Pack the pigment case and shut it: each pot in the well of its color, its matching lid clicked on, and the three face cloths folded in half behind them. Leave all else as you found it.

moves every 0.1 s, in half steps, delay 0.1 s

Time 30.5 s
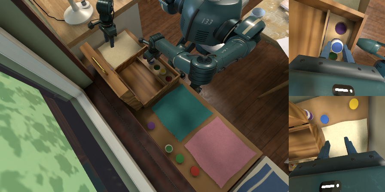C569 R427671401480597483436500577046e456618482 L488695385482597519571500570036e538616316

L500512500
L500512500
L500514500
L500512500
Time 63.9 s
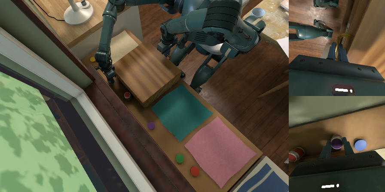C569 R422701354487598489436500577036e450626429 L513688386500600500423500436010e546584339

R490468517
R482478529
R467486543
R457494553
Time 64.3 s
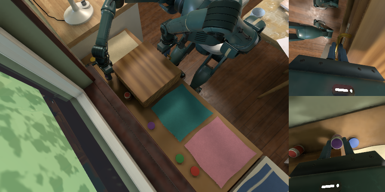C569 R419695359486598489436500577036e449623433 L513688386500600500423500436010e546584339

R454498558
R452498559
R450496560e496498538
R453496561
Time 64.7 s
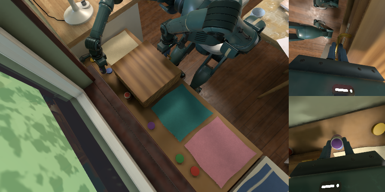C569 R409694371487598489436500577036e447624443 L513688386500600500423500436010e546584339

R455502557
R461512547
R475524529
R488528514
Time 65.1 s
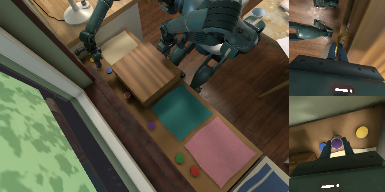C569 R400696383487598489436500577036e447625450 L513688386500600500423500436010e546584339

R496518505
hold
hold
R502504499
R502510499
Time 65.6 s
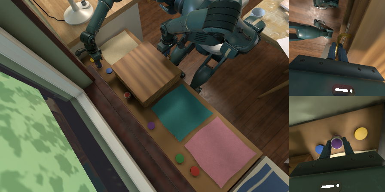C569 R399699384486598489436500577036e447627451 L513688386500600500423500436010e546584339

R500512500
R500508500
R500504500
hold
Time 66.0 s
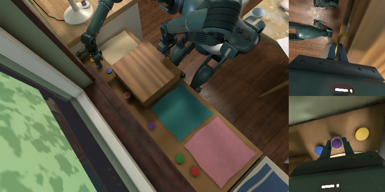C569 R399701384486598489436500577036e446628450 L513688386500600500423500436010e546584339

hold
R500500500500500500520
hold
hold
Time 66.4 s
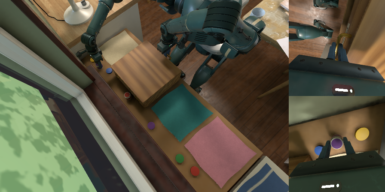C569 R399701384486598489436500577045e446628450 L513688386500600500423500436010e546584339

hold
hold
hold
R504484502
R505464504
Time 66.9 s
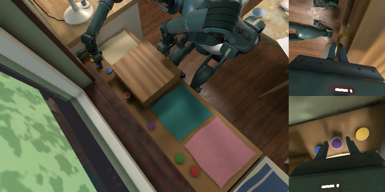C569 R399701384486598489436500577056e446628450 L513688386500600500423500436010e546584339

R508452504
R511448502
R516448498502500499500
R524446495e506468501
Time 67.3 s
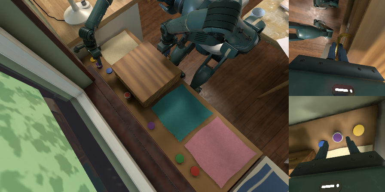C569 R401690384486598489436500577056e447624453 L513688386500600500423500436010e546584339

R535442486503500498500
R543438477
R552444466502500496500
R556454455502500496500
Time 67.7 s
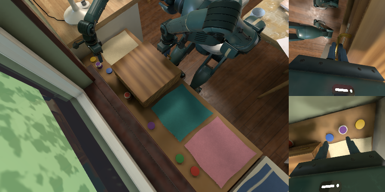C569 R409677380488599490436500577056e449617453 L513688386500600500423500436010e546584339

R558472444502500496500
R557488436503500498500
R556500435503500498500e511486442
R556500432
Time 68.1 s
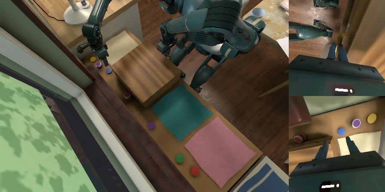C569 R422672368490599492436500577056e450613445 L513688386500600500423500436010e546584339

R555500430500500497500
R555502430502500496500
R556502432
R556502432502500499500
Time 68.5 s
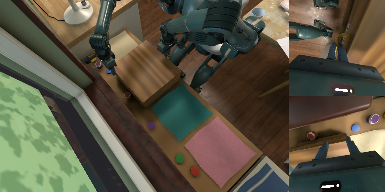C569 R434672353492600494436500577056e453612431 L513688386500600500423500436010e546584339

R555502430
R554502432500500497500e532498433
R551500439e532500436
R545500443502500499500
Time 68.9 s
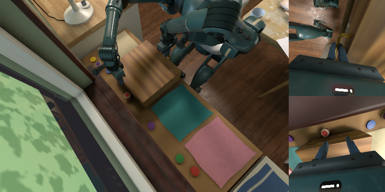C569 R446672338494600495436500577056e459612416 L513688386500600500423500436010e546584339

R538502454
R529500465
R514500482
R504500495
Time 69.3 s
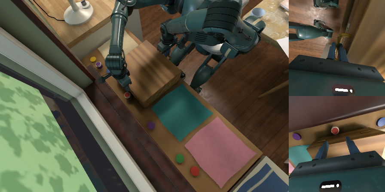C569 R453673329494600496437500577056e465614406 L513688386500600500423500436010e546584339

hold
hold
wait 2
R498514497
R496530495
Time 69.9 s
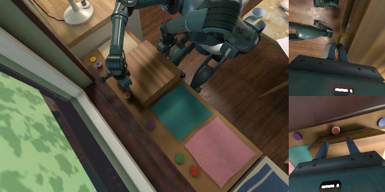C569 R453673329494600496437500577056e465614405 L513688386500600500423500436010e546584339

R498538494
R498538494
R496540495
R495540494
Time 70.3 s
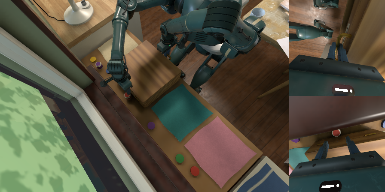C569 R453680327494600496436500577056e465618404 L513688386500600500423500436010e546584339

R495540494
R496538495
R498538497
R496538495
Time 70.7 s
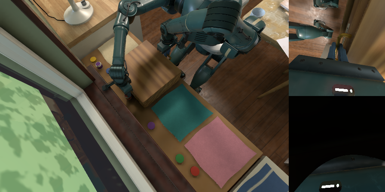C569 R452689326494600496437500577056e465623402 L513688386500600500423500436010e546584339

R496540495
R496538495
R498532497
R498524497
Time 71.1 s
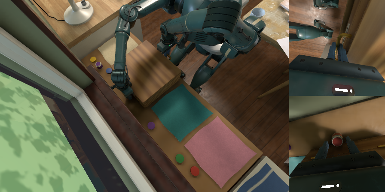C569 R451697325494600496437500577056e465628400 L513688386500600500423500436010e546584339

R500514500
hold
R498500501
hold
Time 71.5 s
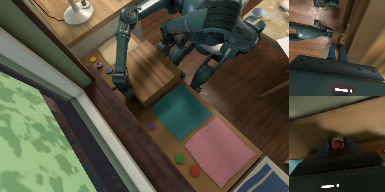C569 R451701325494600496437500577056e465630400 L513688386500600500423500436010e546584339

R500500500500500500474
hold
hold
hold
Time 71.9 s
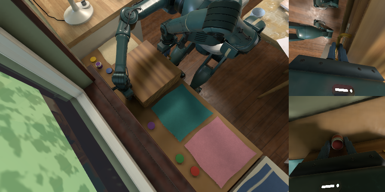C569 R451701325494600496437500577041e465630400 L513688386500600500423500436010e546584339

hold
hold
hold
R500500500500500500490
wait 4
R498490501
R495480504
R489478508
